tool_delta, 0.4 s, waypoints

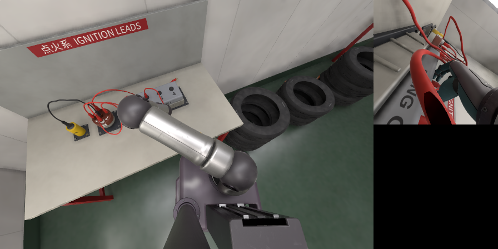R -325 706 498, -56 14 82, -83 0 -56, 28, tips 15 25 124, 24 68 125, 6 68 125, -10 40 66, -21 39 60. Base. Camera 837, 0 90 43, 100 0 0

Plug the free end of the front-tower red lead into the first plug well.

R501501499499500500490t500504500i500494500m500494500r500500500l500500500
